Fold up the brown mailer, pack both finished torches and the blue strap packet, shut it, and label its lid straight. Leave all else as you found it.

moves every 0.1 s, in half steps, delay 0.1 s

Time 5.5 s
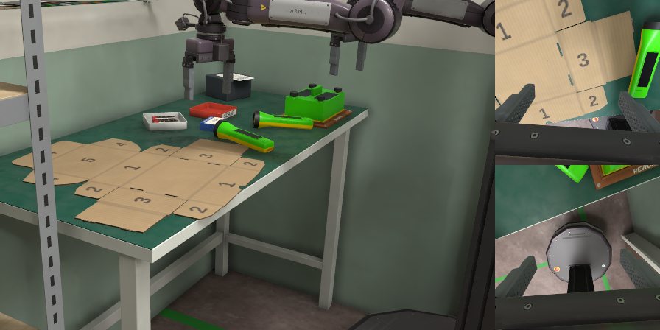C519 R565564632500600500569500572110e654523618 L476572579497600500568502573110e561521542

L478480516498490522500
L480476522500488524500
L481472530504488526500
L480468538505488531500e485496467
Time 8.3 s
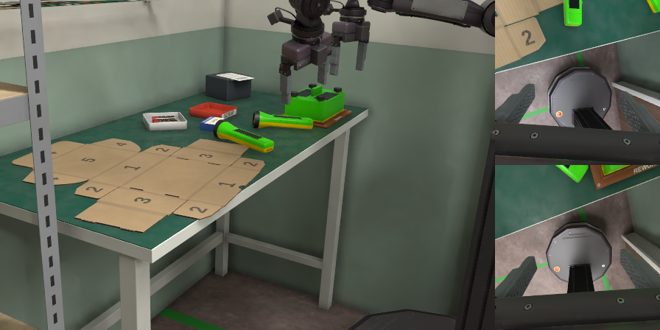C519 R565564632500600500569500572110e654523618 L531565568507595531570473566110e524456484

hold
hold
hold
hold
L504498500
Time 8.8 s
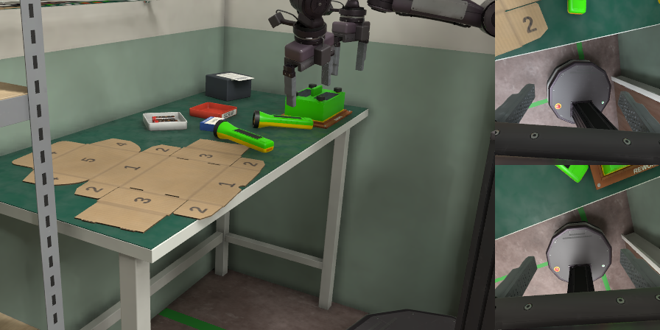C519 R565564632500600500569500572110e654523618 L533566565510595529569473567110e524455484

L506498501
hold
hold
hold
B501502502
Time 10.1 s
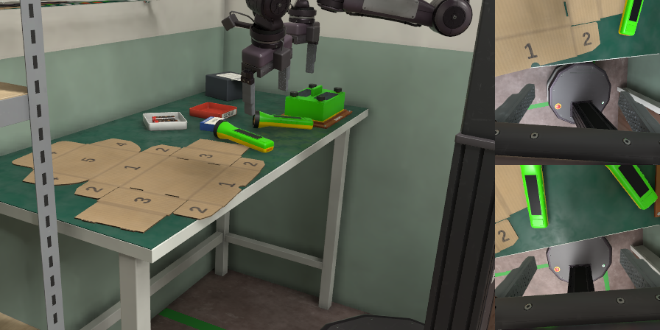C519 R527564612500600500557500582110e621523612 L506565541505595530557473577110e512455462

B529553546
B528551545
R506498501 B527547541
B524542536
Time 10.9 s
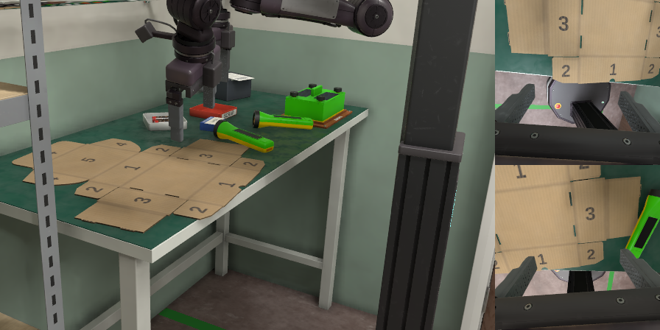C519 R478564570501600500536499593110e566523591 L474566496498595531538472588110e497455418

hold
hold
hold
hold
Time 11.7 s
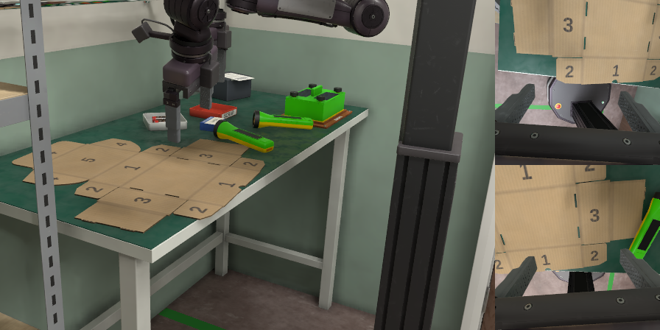C519 R478564570500600500536500593110e565523591 L474565496498595531538472588110e497455418

R504498502 L504498502
R498496502500500502500
R488492503503500508500
R474484504509500517500
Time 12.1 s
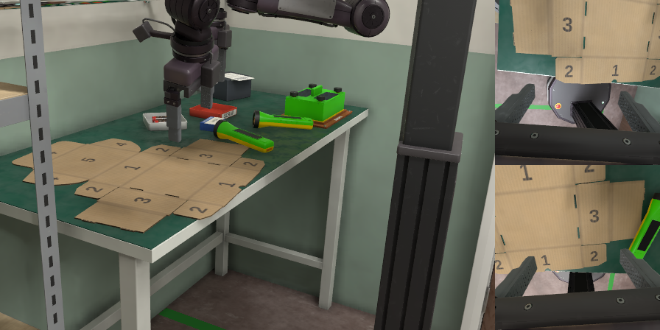C519 R477564570499600500536500593110e565523591 L474565496498595531538473588110e497455418

R459474506512498525500
R449466505511496533500e480494548
R444460499510496541500e477490558
R447454489508494545500
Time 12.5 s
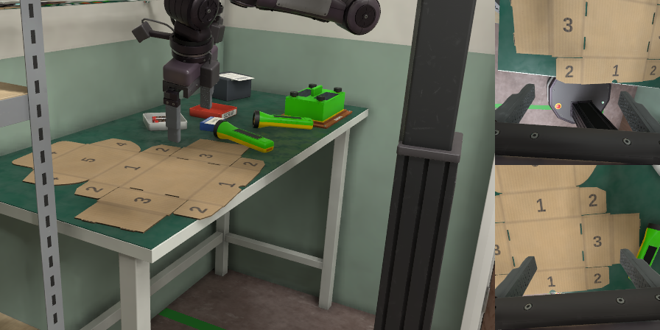C519 R465557571473596510534500594110e560522603 L474565496498595531538473588110e497455418

R456456480502488544500
R472462473496484542500e472468586
R495474469491482533500e472458592
R519492472486480523500e478450590
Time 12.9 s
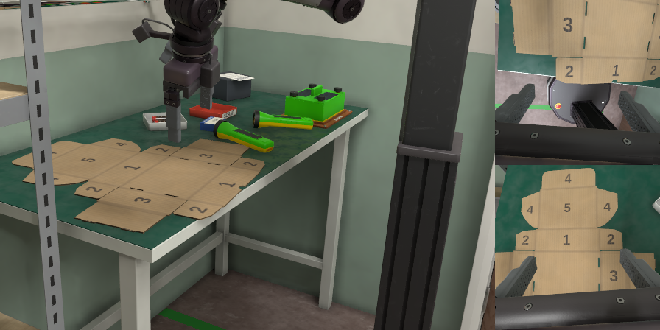C519 R458549566447584506524508597110e555517618 L474565496498595531538472588110e497455418

R544512478483480511500e486442587
R567528492480484498500e492436584
R585538510481488486500e499434578
R600544527482492476500e506432569
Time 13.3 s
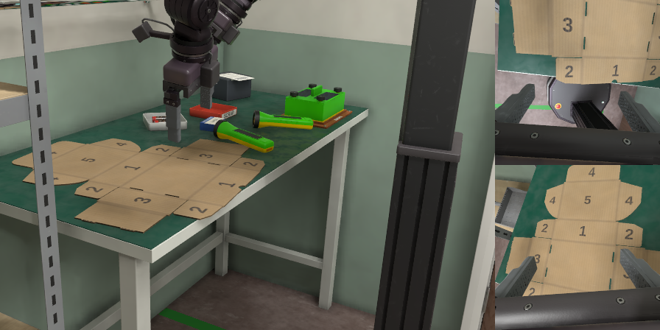C519 R471554563444582486511523597110e552500643 L474565496498595531538473588110e497455418

R607546540485498470500e511432557
R606540546489504467500e514440547
R600532547491510465500e513448537
R588524546493512467500e513454529
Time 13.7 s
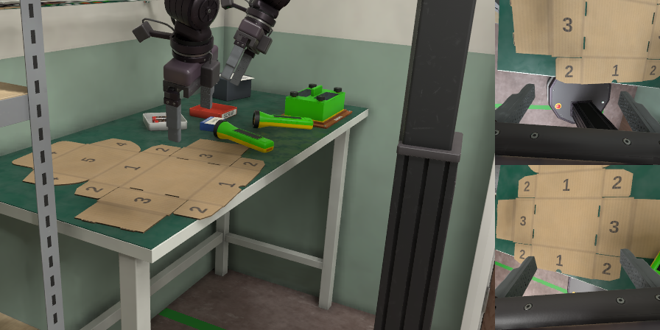C519 R492562571462590479518529594110e554489653 L474565496498595531538473588110e497455418

R573518539496510474500e512462523
R554510527498508482500e507474515
R531504515499504490500e503486508
R513502507
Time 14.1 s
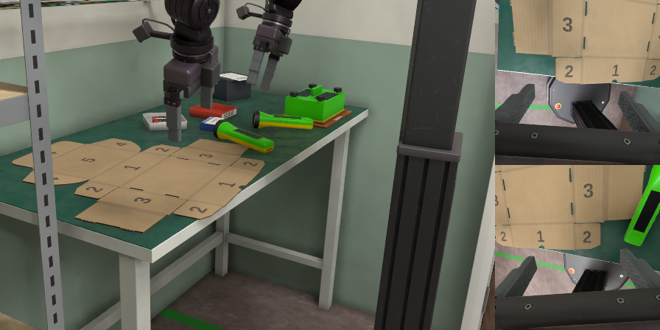C519 R506565579477595479530528591110e558480658 L474565496498595531538473588110e497455418

R504500502500500498500
R502500500
hold
hold
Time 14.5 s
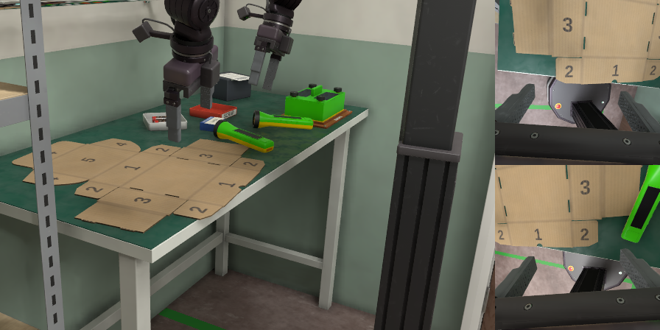C519 R506565579478595479530527591110e558480659 L474565496498595531538473588110e497455418

hold
hold
R504498500
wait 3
R502508500e500508500 L502506500e500512500
R502524500e498524500 L502522500e500526500
R504538500e498538500 L502538500e498540500
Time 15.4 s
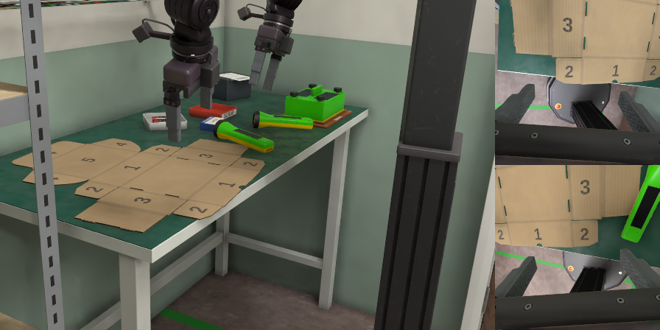C519 R506566579478595479530527591110e558480658 L474566496498595531538473588110e497456418

R502546502e500544500 L502546502e498550502
R502552502e500546498 L502552500e500554502
R502548500e500544498 L502548500e500550500
R502536498e500540500 L502536500e500540500
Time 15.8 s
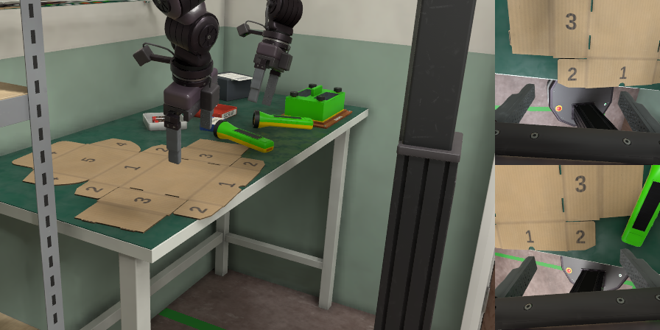C519 R506577579478595479530527591110e558490658 L474577496498595531538473588110e497466418

R502530500e498536500 L504530500e500534500
R504520500e498530502 L502520500e500526500
R502506500
L502498500
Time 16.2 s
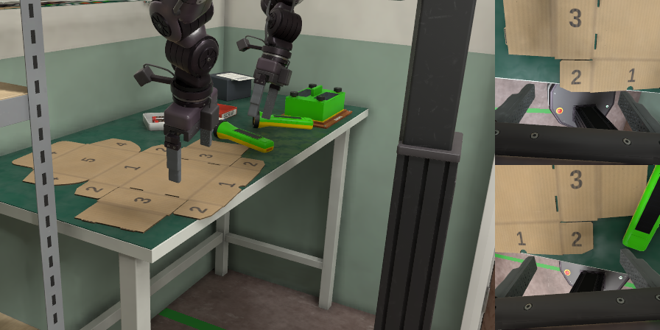C519 R507584579478595479530527591110e558498659 L474584496498595531538473588110e497473418

hold
hold
hold
R500514500502500496460 L502512502496500500460
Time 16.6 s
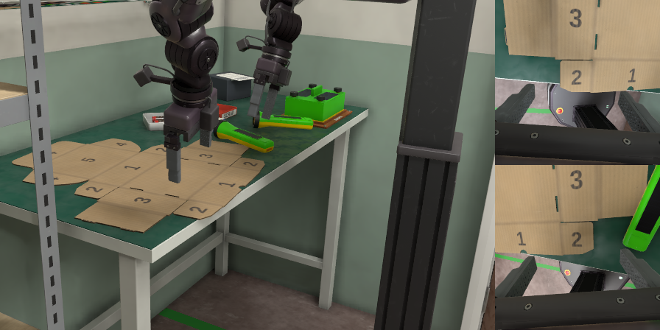C519 R506584579478595479530527591110e558498659 L474584496498595531538473588110e497473418

R498528500505500492460 L502526504490498497460
R494540497509500489460 L501540506486498497460
R492550495511502485500 L501550506482498496500
R492554495509502485500 L502556504482498496500
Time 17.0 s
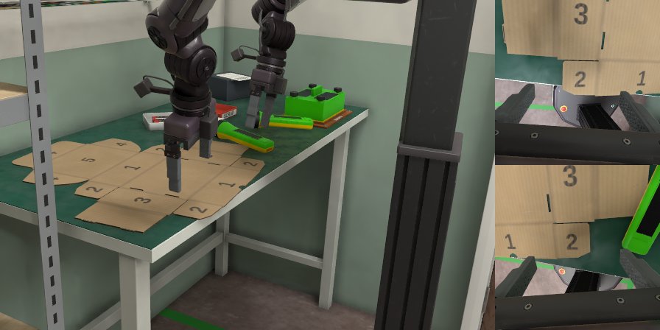C519 R505592578486598485533519592110e550504653 L474592497500598521536481591099e495486421

R494554495509500487500 L501554506482498496460
R498554498509500489500 L503552506484498497460
R498552498507500491500e467522469 L505552507488500497474
R498544498505500494460e476514478 L504544504492500497500
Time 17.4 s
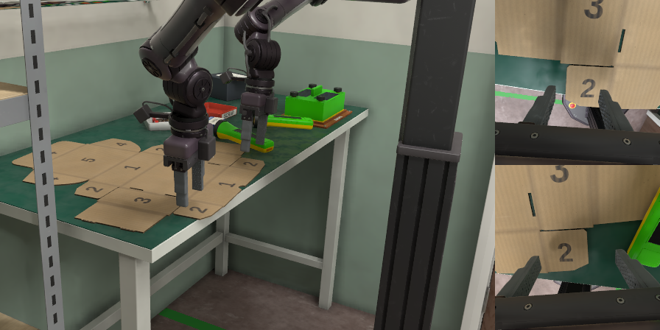C519 R504603578495599491535511593090e544510648 L474603498502599511535489593049e494498426

R498534498502500498461 L502534502
R502524498 L504522502
R502514498 L506514503
R500508496 L503506506
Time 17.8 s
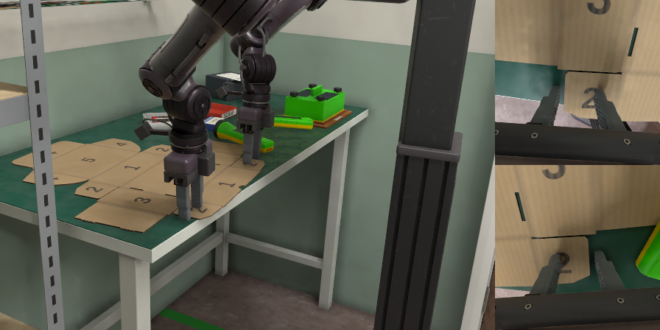C519 R503610577497600492535508593044e540512644 L474610499503600508535491593045e494504430

R497508490 L507506513500500500500
R494508479 L510506523
R491506471 L513504529
R492500475 L510498525
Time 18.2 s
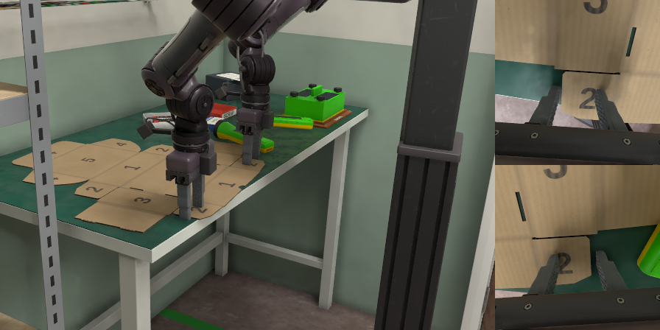C519 R503610576498600495535505594048e538514641 L475610501502600506535494594046e493507432

R496494482 L505492509
R495492469 L505490494
R496490455 L506492480
R497492449 L506494474
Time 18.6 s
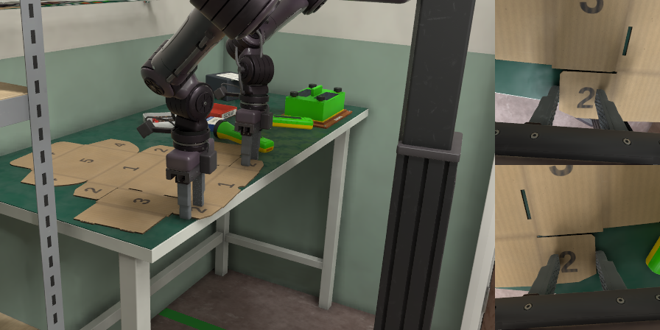C519 R502610572498600494535506594047e537515639 L474609498502600506534494594047e494504430

R497494449 L506496474
R496494451e480510474 L506496476
R496492453e480508476 L508494479
R497484466 L507486493
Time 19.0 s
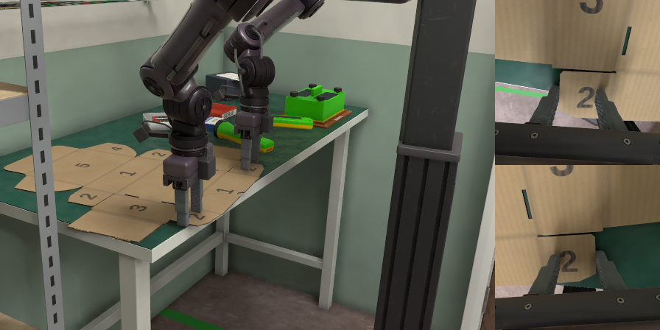C519 R502609564497600494535506594047e533518634 L474609490502600506535494594047e495498426

R498472480 L509474509
R496462482 L510464519
R492458475494500501500 L514460527506500499500
R487454463492500503500 L516456540508500497500
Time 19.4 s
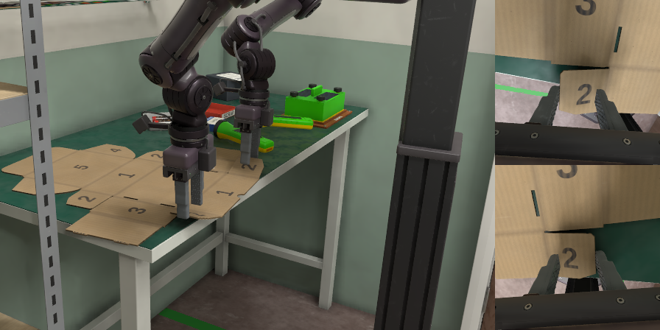C519 R502604562497600494535507594047e532517634 L475603490502600506534493594047e495495424

R484454452488502505500 L522456550512500495500
R480462438479500508506 L524464562521500492500
R476476430471500511500e507500507 L528478569529502489500
R475498425463500513500 L530500573535502487500
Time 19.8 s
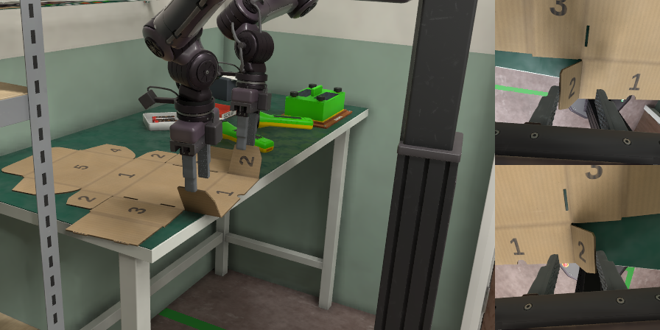C519 R498593553495599487534514593047e529517631 L478593498505599514534485593047e494493424

R476522432459500512500 L530520571539500486500
R483544446461500513500 L525542556540500484500
R487556463465502513500 L519554538537500485500
R485534465463502515500 L513536537537500487500
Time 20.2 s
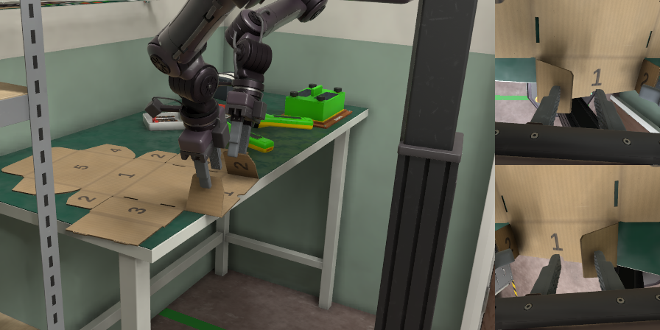C519 R493597540487591461532541585043e535519634 L483597512515591539531458585044e496496424

R496532478468500515500 L514530523531500491500
R503520490481500510500 L513518513518500496500
R504502500494500503500 L506502505504500498500
R503480510512500495500e480490500 L499480494486500505500
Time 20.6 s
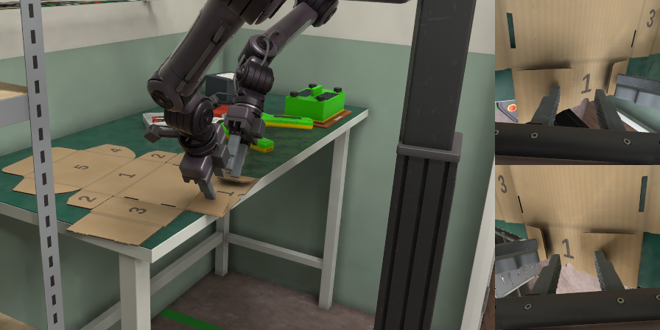C519 R492603535480582446528558576043e543522635 L485603516520581555528442576044e498500425

R508464521527500490500e460484496 L492462481471500509500
R513456535533500489500 L487456465467500513500
R517458552533500487500 L480460450467500513500
R503468573533500489500 L459470446469500513500
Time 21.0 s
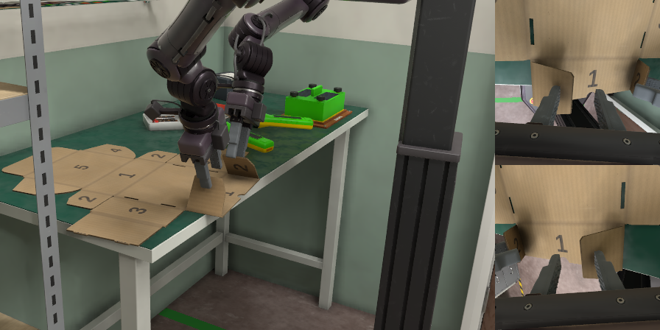C519 R494595541486592463532540586043e537519635 L482595510514592537532461586044e496495424

R484480583531500491500 L436480452471500511500
R459492579523502492500 L420492473477500508500
R440500567515500493500e464474497 L414502492486500505500
R432504558511500495500e464474495 L413506504490500503500
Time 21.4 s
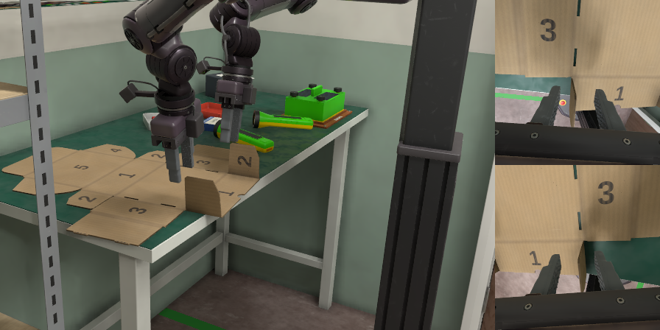C519 R488592558492598481534520592043e530514635 L467592502506598519534480592044e492494425

R431506552508500497500e469478491 L415506508492500503500
R431506552506500499500e471482489 L417506509494500503500
R431506552506500499500e469482485 L417506509494500503500
R431506552508500499500e468482481 L417506511494500503500
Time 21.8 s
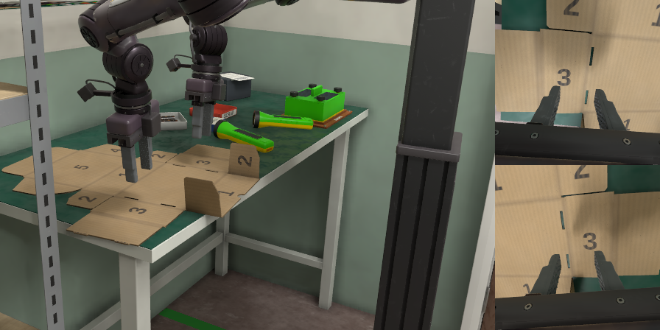C519 R472594569495599487535514593043e523509634 L447593503505599513534486593044e486502435

R433506548506500499500e466482477 L419506511494500503500
R446506541504500498500 L433506508494500501500
R463502529504500500500 L455502506496500502500
R485500515 L480500502
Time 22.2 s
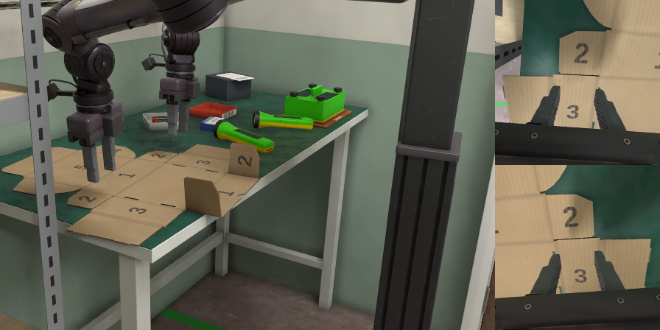C519 R458595579497600491535509593043e517506630 L430595505504600509534490593044e478506446

hold
R504498500
hold
R500502502 L502500502498500500513
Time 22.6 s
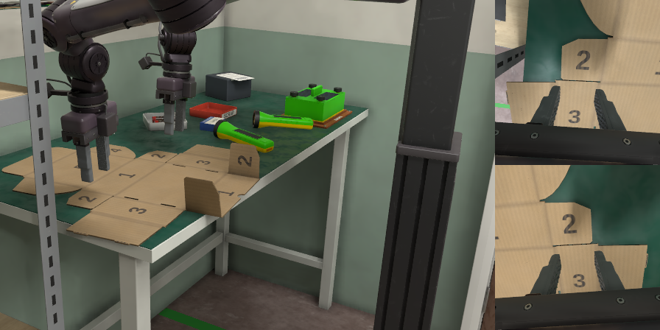C519 R457595580497600492535509593043e516505629 L429595505503600509535491593044e476507448

R495514506 L496512504
R493526509 L491526505498500502500
R491540511500498500500 L489540505
R489550511 L489550505498498502500
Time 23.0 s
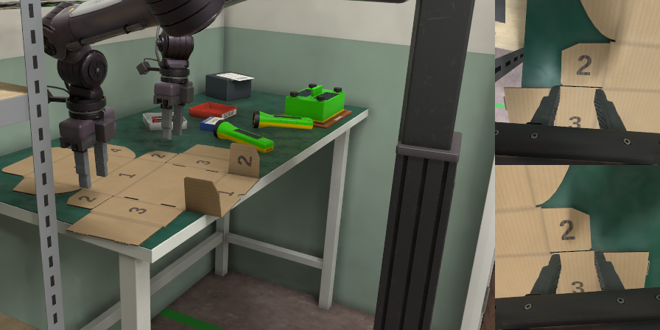C519 R455600582497600492535509593043e515506628 L427600506503600507535492594046e476508450

R493546507 L494546503
R498536504 L498536502
R502526502 L502524502
R502516500 L504514502
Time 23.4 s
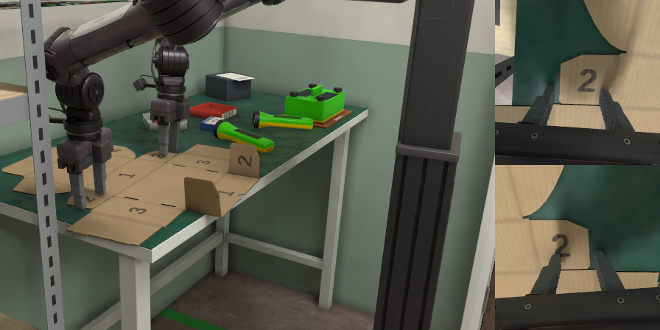C519 R453609583497600492534509594043e514509623 L425609506502600506534493594057e475511455

R500508496 L505506507
R499508490 L507506513
R496508480 L510506523
R493506471 L513504529
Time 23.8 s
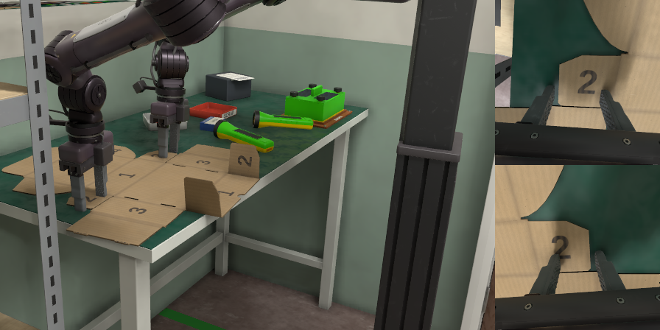C519 R453610583498600494534507594045e513509621 L425610507501600505534495594059e475512457

R494500473 L512498523
R498492482 L505490511
R498478482 L505478511
R498466482 L509466515
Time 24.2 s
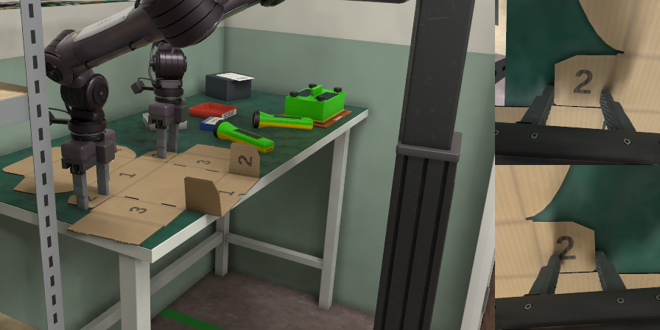C519 R452610581498600495534506594046e513509619 L426609508502600504534495594060e475512457

R498460478 L512460521e490486497
R494456473492500503500e489484505 L514458527506500499500
R489454461490500503500 L516454540508500497500
R487454449488500505500 L521456552512502495500
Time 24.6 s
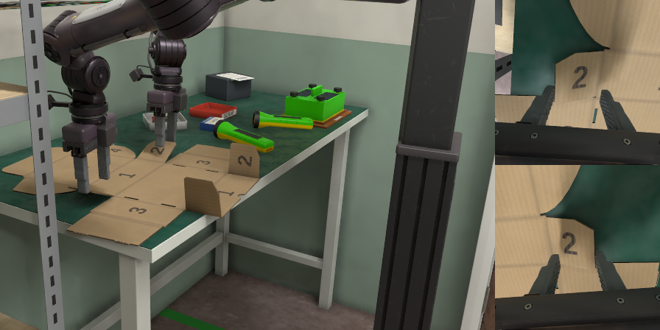C519 R452601579497600493534508594046e512507622 L427601510502600505533495594060e474510455

R482462436479498508500 L524464562523502492500
R478478428471498509500 L528478571531502489500
R479500426465500511500 L528498573537502485500
R480522430463500513500 L526518569540502484500
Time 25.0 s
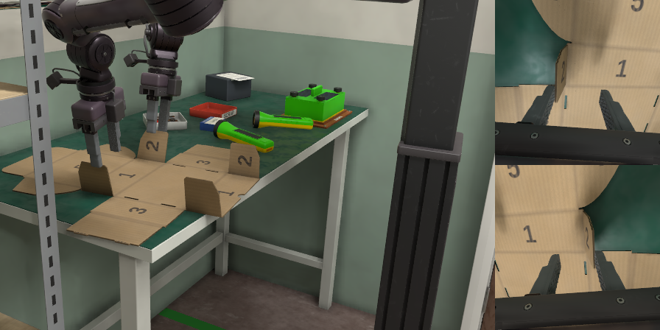C519 R447591567492597479533522592043e511505622 L431591522506598520533479592058e474509455

R485544444463500511500 L521540554539500486500
R491558461465500511500 L516554540537500487500
R487534463465500515500 L513534535537500489500
R498528478469500513500 L516526522531500491500
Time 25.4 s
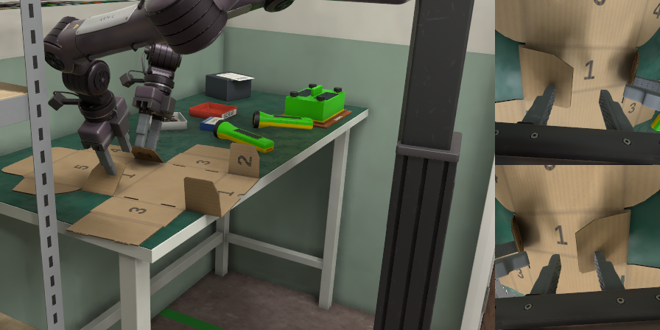C519 R443600556484588455530548582043e516512621 L434599534517587546530451582057e477514456

R505516488481500508500 L515514511518500496500
R506502499496500502500 L508500505504500500500
R505480509512500495500 L499482494486500505500
R508464521527500490500e473466508 L494466481471500509500
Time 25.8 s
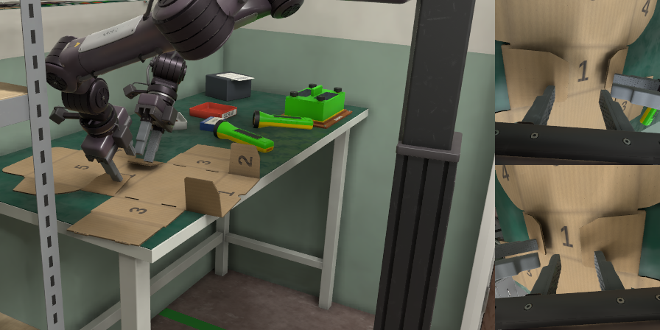C519 R443601554481584448529555579043e518515621 L436600535518584551529446579057e478516457

R514456539533500489500 L487458465467500511500
R521456552535500487500 L486458453467500511500
R528464551533500489500 L491464447469500511500
R532470545529500491500 L497472447471500511500e485470485
